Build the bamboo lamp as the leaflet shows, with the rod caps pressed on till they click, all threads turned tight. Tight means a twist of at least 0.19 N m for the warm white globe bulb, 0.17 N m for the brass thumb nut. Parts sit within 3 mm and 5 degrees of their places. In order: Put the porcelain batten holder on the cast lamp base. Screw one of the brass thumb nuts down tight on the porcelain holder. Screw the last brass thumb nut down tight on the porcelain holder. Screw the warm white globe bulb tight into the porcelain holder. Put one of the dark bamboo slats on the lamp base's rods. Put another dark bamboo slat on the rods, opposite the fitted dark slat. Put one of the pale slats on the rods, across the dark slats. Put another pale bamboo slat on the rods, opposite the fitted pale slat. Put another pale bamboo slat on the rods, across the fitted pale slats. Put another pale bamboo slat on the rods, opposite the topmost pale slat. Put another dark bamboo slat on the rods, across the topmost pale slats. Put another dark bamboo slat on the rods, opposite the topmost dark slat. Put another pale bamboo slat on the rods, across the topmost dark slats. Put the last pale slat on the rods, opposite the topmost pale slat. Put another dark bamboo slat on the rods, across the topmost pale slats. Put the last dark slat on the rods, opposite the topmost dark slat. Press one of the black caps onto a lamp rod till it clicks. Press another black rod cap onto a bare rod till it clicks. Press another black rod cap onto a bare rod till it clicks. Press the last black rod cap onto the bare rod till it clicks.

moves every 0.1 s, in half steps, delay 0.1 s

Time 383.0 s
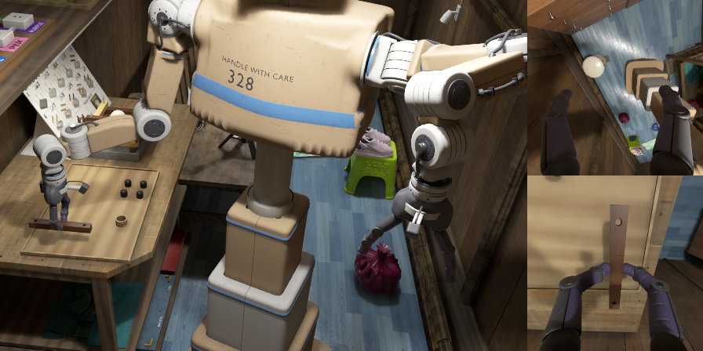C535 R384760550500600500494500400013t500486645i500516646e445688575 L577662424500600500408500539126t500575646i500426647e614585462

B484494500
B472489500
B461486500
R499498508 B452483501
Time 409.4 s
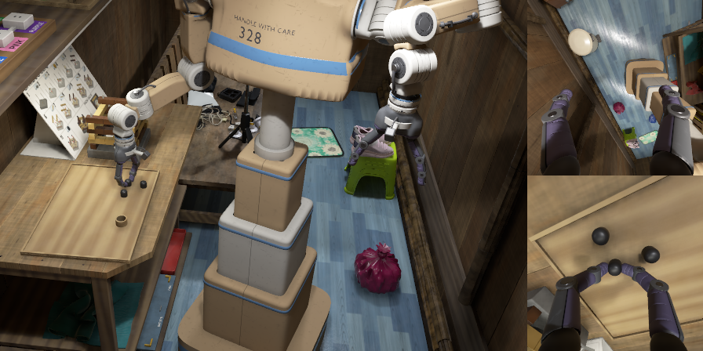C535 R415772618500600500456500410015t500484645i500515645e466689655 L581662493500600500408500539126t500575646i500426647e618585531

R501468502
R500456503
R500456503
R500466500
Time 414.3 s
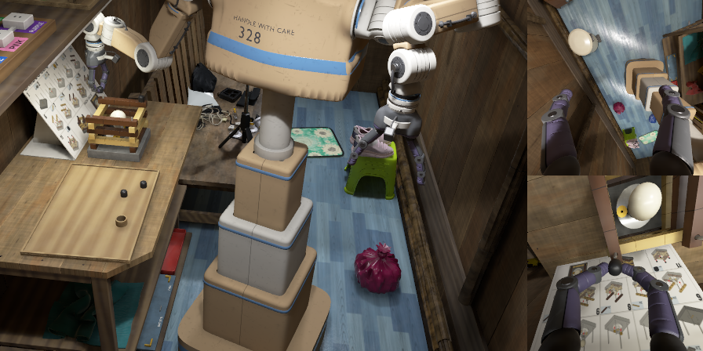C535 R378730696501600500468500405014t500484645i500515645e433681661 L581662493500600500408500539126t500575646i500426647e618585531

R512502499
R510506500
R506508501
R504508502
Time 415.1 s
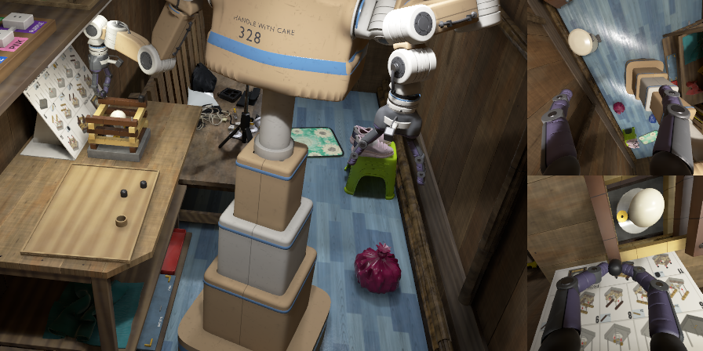C535 R380734696501600500468500405014t500484645i500515645e435682661 L581662493500600500408500539126t500575646i500426647e618585531

R503506500
R501498502
hold
hold
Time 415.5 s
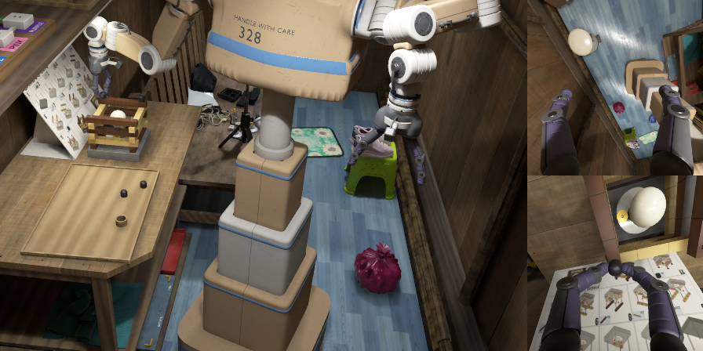C535 R380735696501600500468500405014t500484645i500515645e435683661 L581662493500600500408500539126t500575646i500426647e618585531

hold
hold
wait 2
R503502500
R503506500
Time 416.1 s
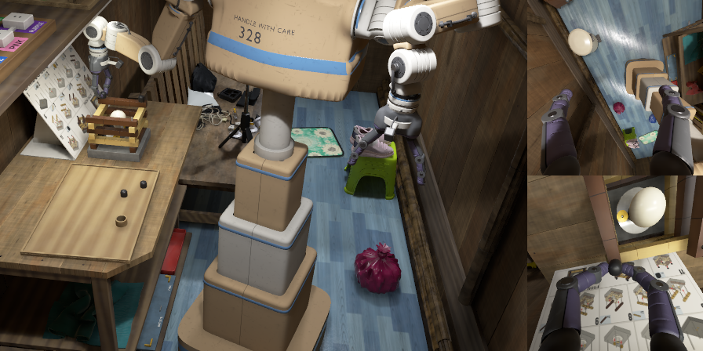C535 R380735696501600500468500405014t500484645i500515645e435683661 L581662493500600500408500539126t500575646i500426647e618585531

R503510500
R504512502
R504512502
R503508500
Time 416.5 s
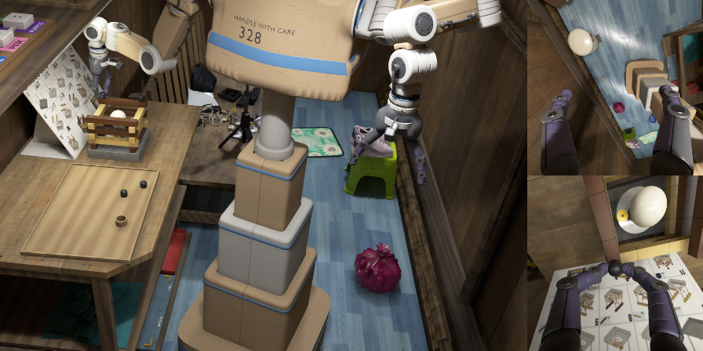C535 R380736696500600500468500405014t500485644i500515645e436683661 L581662493500600500408500539126t500575646i500426647e618585531

R503500500
R504492502
R504490502
hold
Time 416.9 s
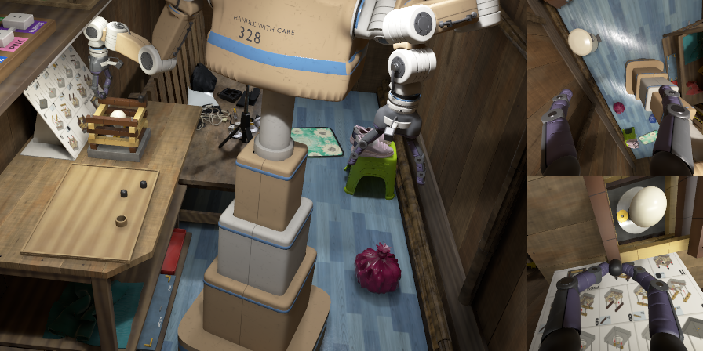C535 R380735696501600500469500405014t500485644i500516646e435683661 L581662494500600500408500539126t500575646i500426647e618585531

hold
hold
R503496500t500512495i500482492
Rt500500499i500499500
R503494500t500498500i500502500
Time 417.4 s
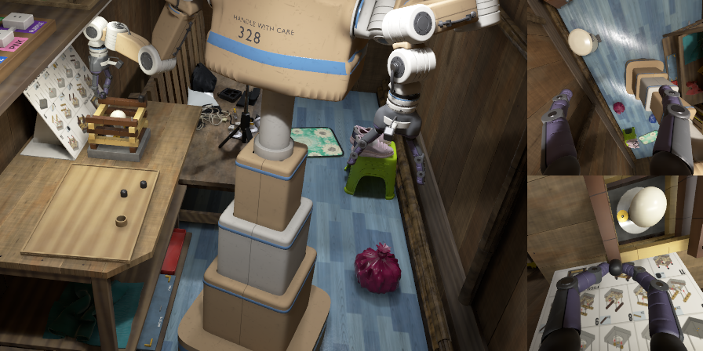C535 R380735696501600500469500405015t500484644i500516646e435683661 L581661494500600500408500539126t500575646i500426647e618585531

R503492500t500498500i500502500
R503490500
R501488502
hold
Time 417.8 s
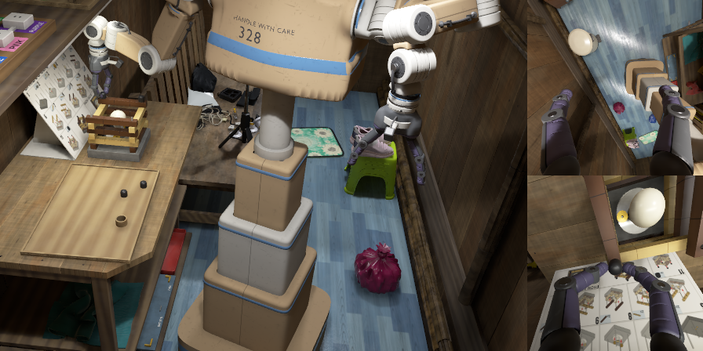C535 R380734696501600500468500405021t500481645i500519646e435683661 L581662493500600500408500539126t500575646i500426647e618585531

Ri500501500
Rt500499501i500502500
Rt500498501
R503494500t500498501
R503480500i500501500
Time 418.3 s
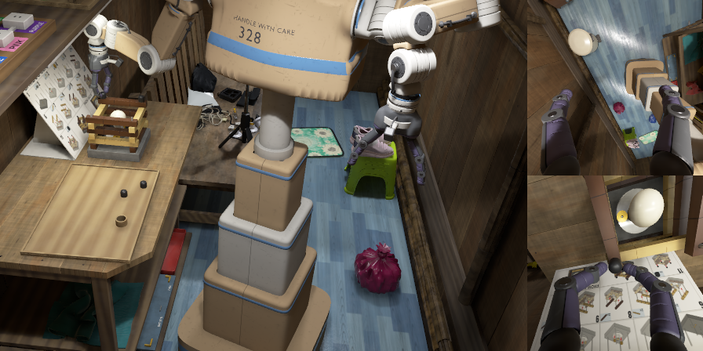C535 R380733696501600500468500405023t500480645i500520646e435682660 L581662493500600500408500539126t500575646i500426647e618585531

R505468497t500498500i500502500
R509470479t500498500
R516482454
R527494424
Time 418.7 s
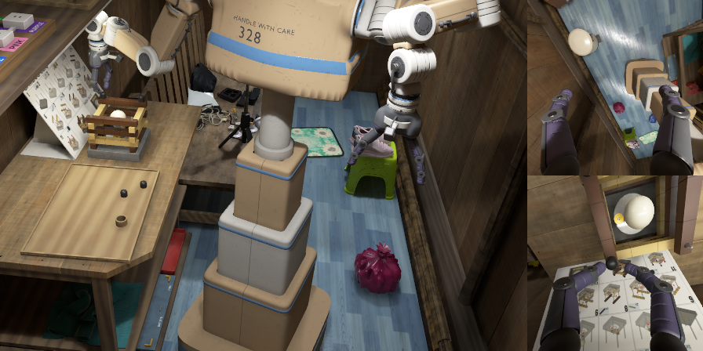C535 R381728693500600500468500405027t500478646i500522646e434683658 L581661494500600500408500539126t500575646i500426647e618585531

R535502404
R540510393
R539514389
R541520388
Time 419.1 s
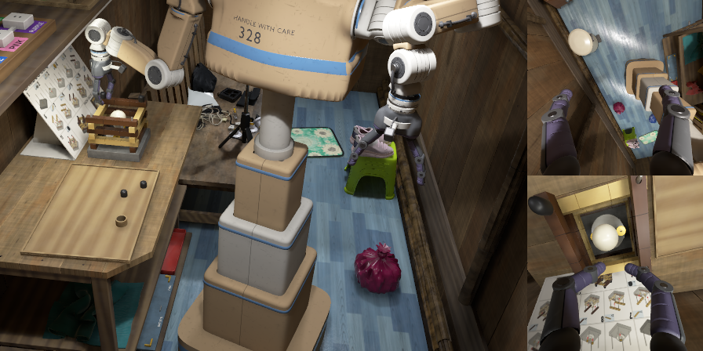C535 R388729672500600501468501405028t500478646i500522646e443687645 L581662493500600500408500539126t500575646i500426647e618585531

R539524392
R540532393
R539538399
R539546403
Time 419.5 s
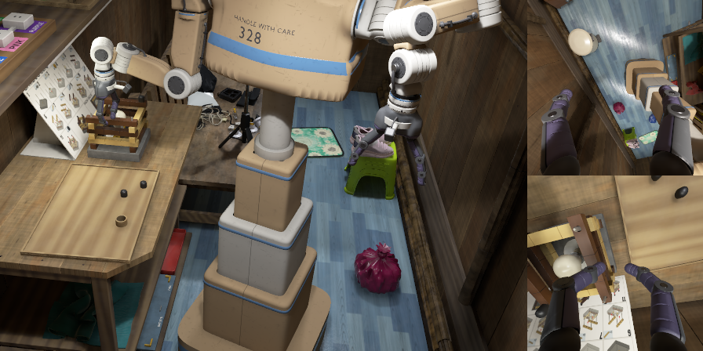C535 R396735649500600501468501405028t500478646i500522646e458689636 L581662493500600500408500539126t500575646i500426647e618585531

R539554403
R539558403
R539558406497500502500
R538558409
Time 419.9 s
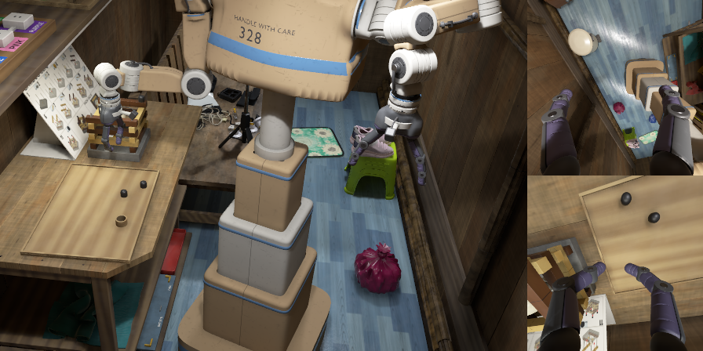C535 R405746628500600501468501405028t500478646i500522646e468689640 L582662493500600500408500539126t500575646i500426647e618585531

R540560411
R533552425
R526540443
R518528463
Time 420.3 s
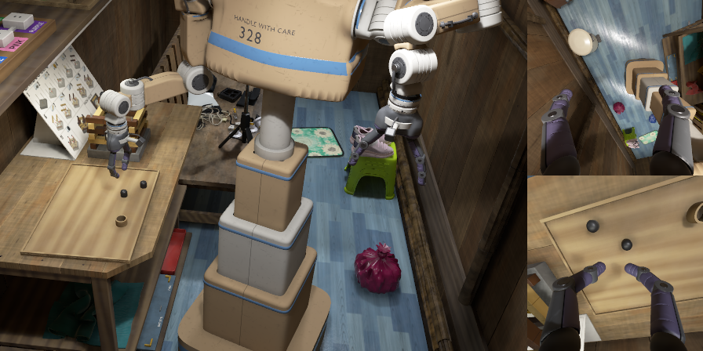C535 R412758610499600501469501405028t500478646i500522646e466690649 L581662493500600500408500539126t500575646i500426647e618585531

R514518478
R506510488
R504504495499500498500
R502500499
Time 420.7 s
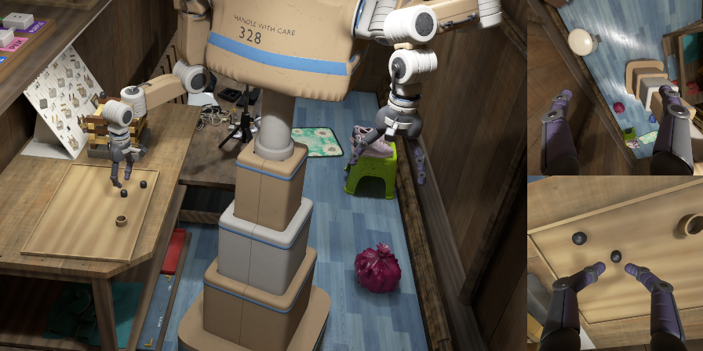C535 R415761605500600500468500405028t500478646i500522646e463690650 L582662493500600500408500539126t500575646i500426647e618585531

hold
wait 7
R497500502
hold
hold
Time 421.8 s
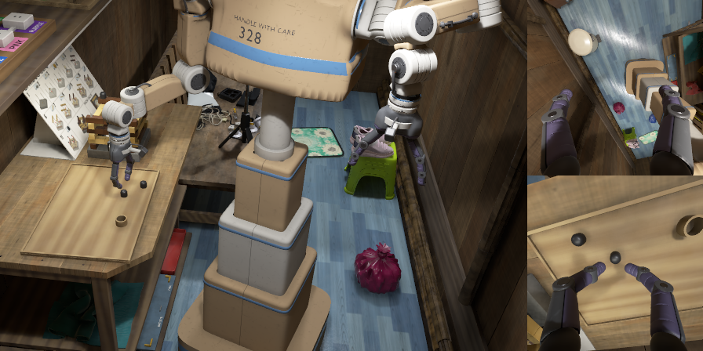C535 R415762605500600500468500405028t500478646i500522646e462690649 L582662493500600500408500539126t500575646i500426647e618585531

hold
R498518501
R498538501
R498544501
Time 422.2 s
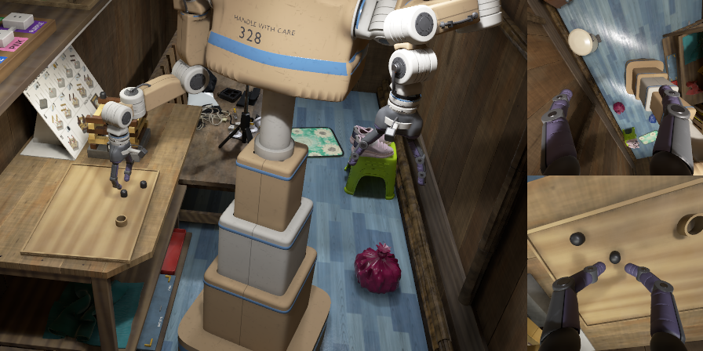C535 R414763604500600500468500405028t500478646i500522646e461690650 L582662493500600500408500539126t500575646i500426647e618585531

R500538503
R500522503
hold
hold
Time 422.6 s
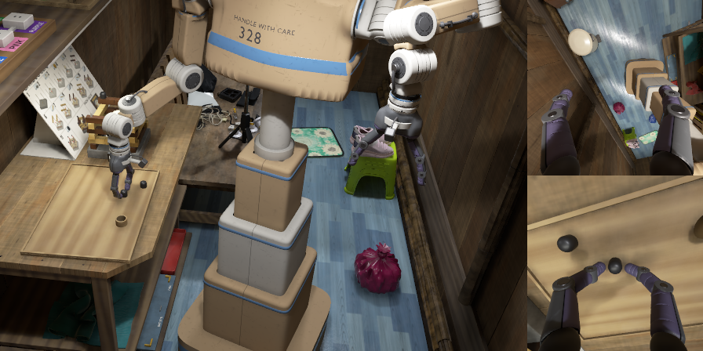C535 R414771605500600500468500405028t500478646i500522646e457689650 L581662493500600500408500539126t500575646i500426647e618585531

Rt500504500i500496500
hold
R501500502t500504500i500496500
Rt500504500i500496500
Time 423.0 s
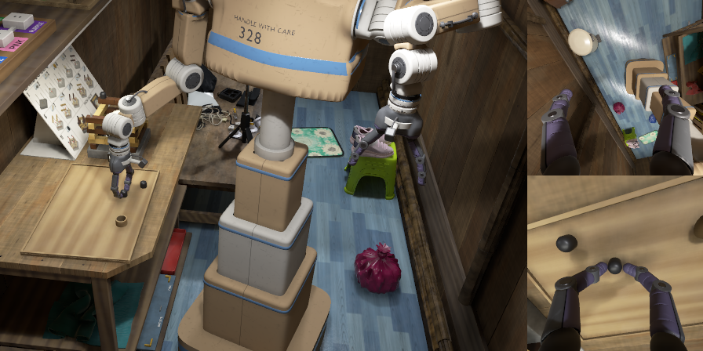C535 R414771604500600500468500405021t500481646i500519646e457689650 L582662493500600500408500539126t500575646i500426647e618585531

Rt500504500i500496500
Rt500503499i500494498
Rt500513494i500480491
Rt500521489i500468483
Rt500524488i500466481
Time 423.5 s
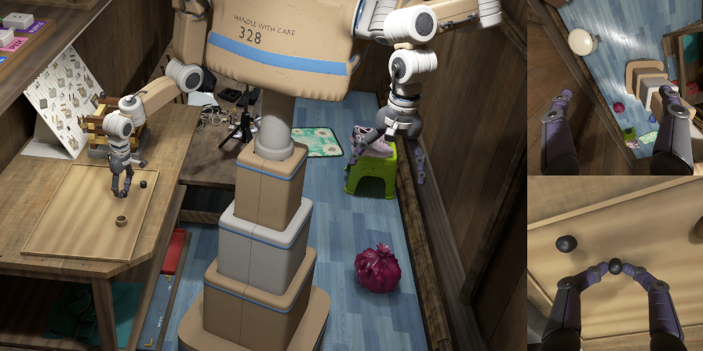C535 R414772604500600500468500405016t500484646i500516646e457689650 L581662493500600500408500539126t500575646i500426647e618585531

Ri500466481
hold
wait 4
R500490503
R500482503
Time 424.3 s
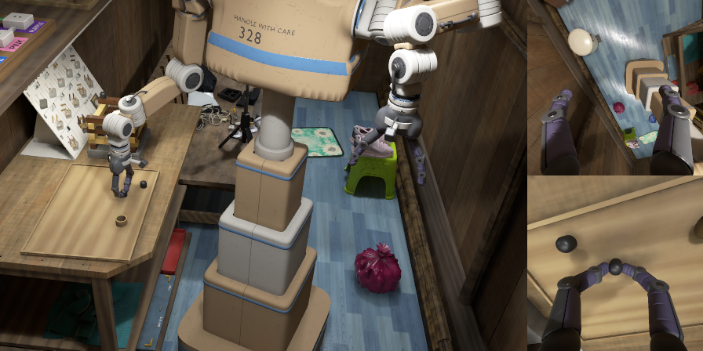C535 R414772604500600500468500405014t500485645i500516645e457689650 L581662493500600500408500539126t500575646i500426647e618585531

R501468502
R500456500
R501456502
R500464503
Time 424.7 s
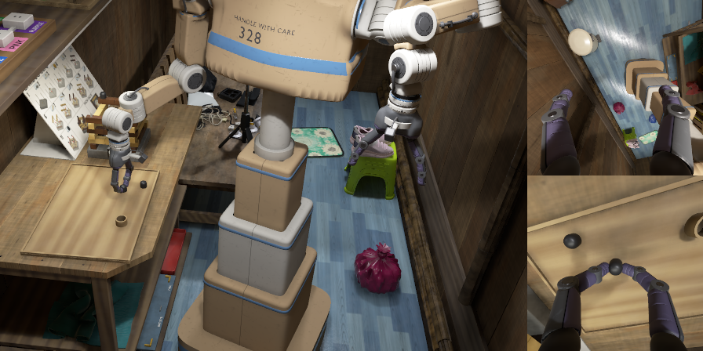C535 R414766604500600500468500405014t500485645i500516645e460690650 L581662493500600500408500539126t500575646i500426647e618585531

R500480503
hold
hold
R487488516
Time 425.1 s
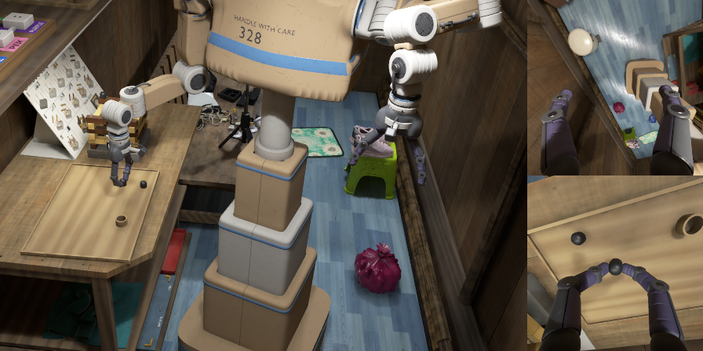C535 R414761604500600500468500405014t500485645i500516645e462690649 L582662493500600500408500539126t500575646i500426647e618585531

R475476535
R461460555
R448450571
R443446582
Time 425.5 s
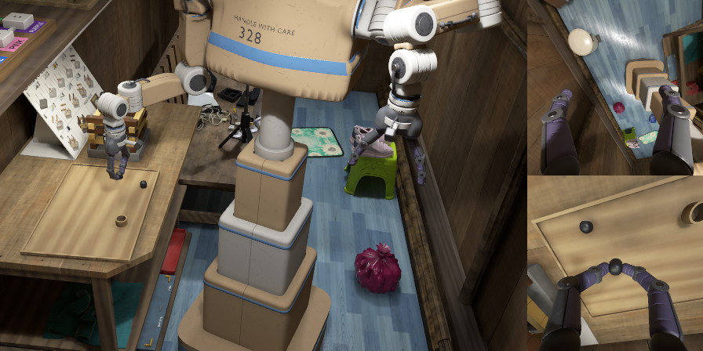C535 R409757611500600499468499405014t500485645i500516645e464690647 L581662493500600500408500539126t500575646i500426647e618585531

R439442587
R438442588
R436440590
R436442590
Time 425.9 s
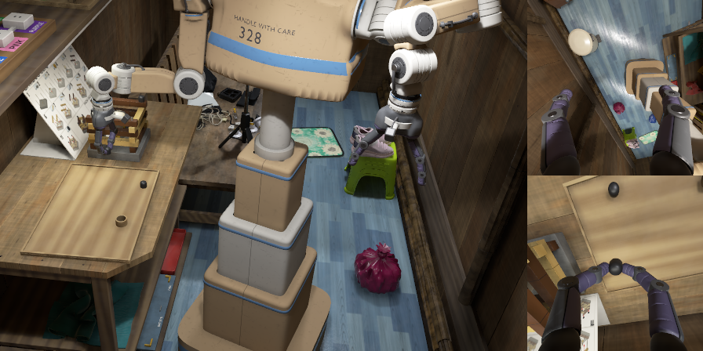C535 R397745628500600499468499405014t500485645i500516645e461689638 L581662493500600500408500539126t500575646i500426647e618585531

R436442590
R435444592
R440448592
R450464582
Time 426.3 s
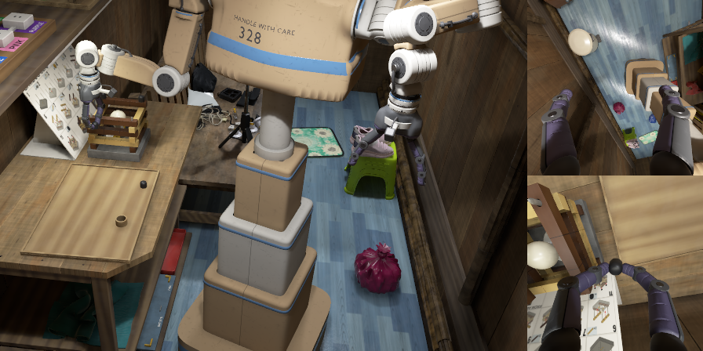C535 R384734646500600499468499405014t500485645i500516645e447687637 L581662493500600500408500539126t500575646i500426647e618585531

R464480567
R480492551
R490498534
R497502520
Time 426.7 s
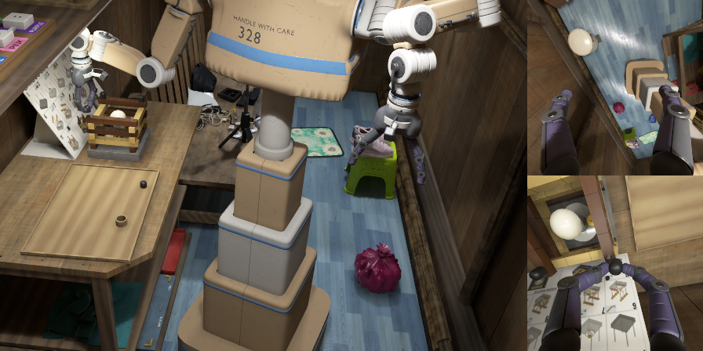C535 R376729661500600499468500405014t500485645i500516645e437684643 L581661493500600500408500539126t500575646i500426647e618585531

R499502513
R500500507
hold
hold
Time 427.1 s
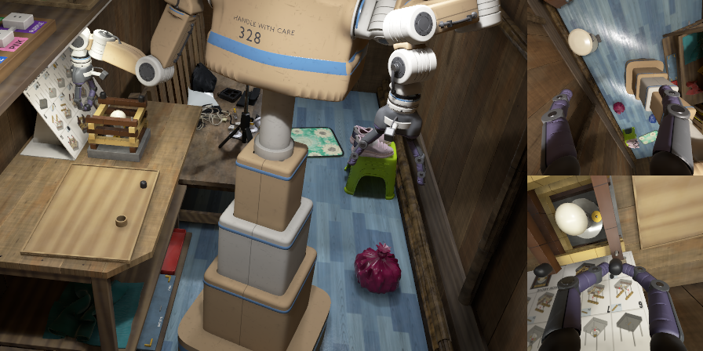C535 R375730664500600500468500405014t500485645i500516645e436684645 L581662493500600500408500539126t500575646i500426647e618585531

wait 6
R503498500
hold
hold
hold
R506498501
R509500499
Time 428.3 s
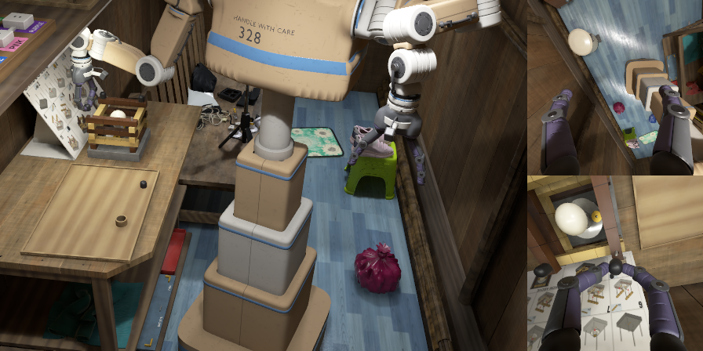C535 R375730663500600500468500405014t500485645i500516645e436684645 L581662493500600500408500539126t500575646i500426647e618585531

R510500497
R510500497
R512500499
R512502499
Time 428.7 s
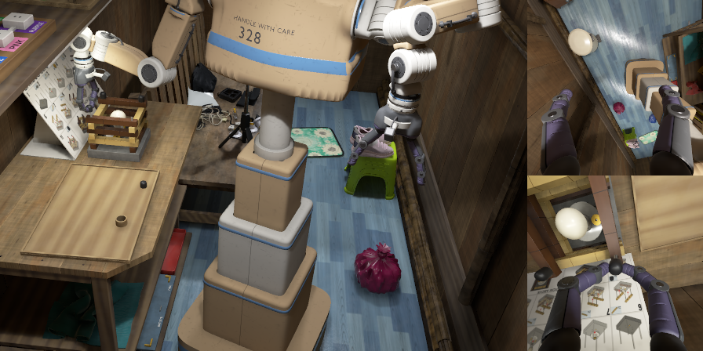C535 R377731663500600500468500405014t500485645i500516645e438685644 L581662493500600500408500539126t500575646i500426647e618585531

R509506499
R507508500
R503508500
R501508502
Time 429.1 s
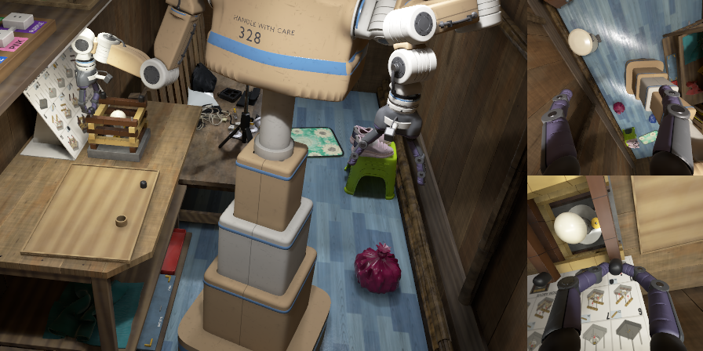C535 R378732662500600500468500405014t500485645i500516645e440686643 L581662493500600500408500539126t500575646i500426647e618585531

R501508502
R503510500
R503510500
R504508502
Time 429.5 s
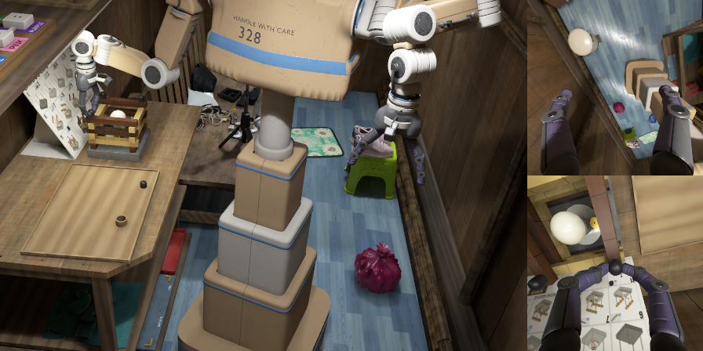C535 R378735662500600500468500405014t500485645i500516645e440686644 L581662493500600500408500539126t500575646i500426647e618585531

hold
R503496500
hold
hold
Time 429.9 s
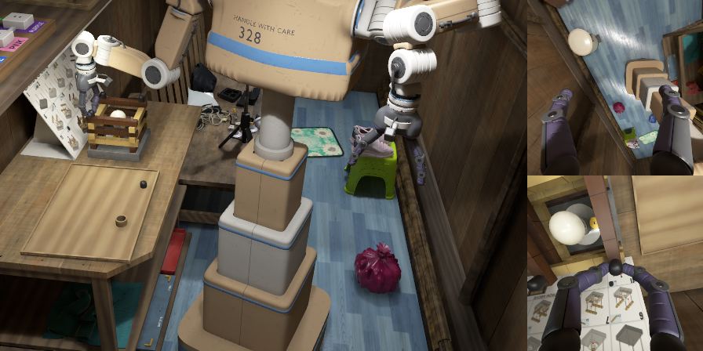C535 R378735662500600500468500405014t500485645i500516645e440686644 L581662493500600500408500539126t500575646i500426647e618585531

hold
hold
hold
R504502502
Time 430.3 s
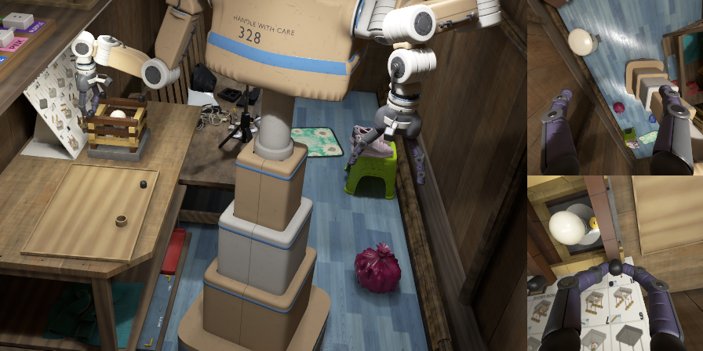C535 R378735662500600500468500405014t500485645i500516645e440686644 L581662493500600500408500539126t500575646i500426647e618585531

R504506502
R504510502
R504512502
hold
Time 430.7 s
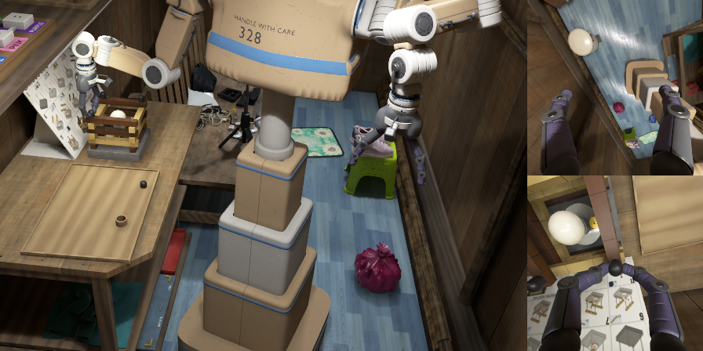C535 R378736662500600500468500405014t500485645i500515645e441686645 L581662493500600500408500539126t500575646i500426647e618585531

hold
R504500502
R506492501
R504492502
R504492502
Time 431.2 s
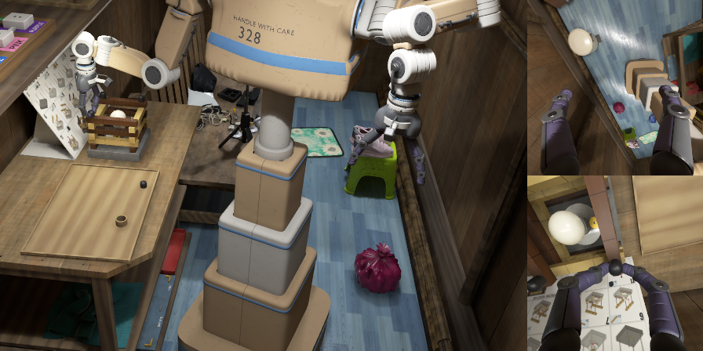C535 R378735662500600500468500405014t500485645i500516645e441686644 L581661493500600500408500539126t500575646i500426647e618585531

hold
hold
R506494501t500517492i500474488
Rt500506498i500490497
Rt500499500i500501500
